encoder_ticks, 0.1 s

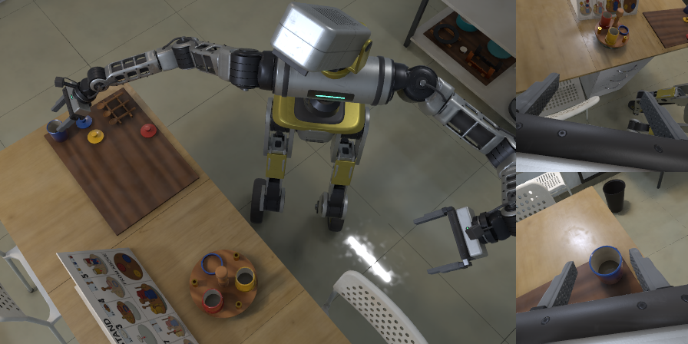R joints -47 38 67 66 -114 31 -11, 71 -836 107, 39 -70 -60, -88 -48 -1, 72. L joints 59 60 -31 93 -66 89 -43, 467 248 380, 16 -75 -65, -97 -24 4, 110. Torso joints 432. Base. Camera 864 -127 1511, -43 -3 -90, -10 99 2
1518,2486,2812,2797,754,2396,1928,72,2718,2731,1698,3111,1298,3057,1562,110,432,0,0,2048

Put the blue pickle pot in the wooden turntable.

1545,2502,2790,2749,777,2379,1890,72,2719,2730,1698,3111,1298,3057,1562,110,432,0,0,2048
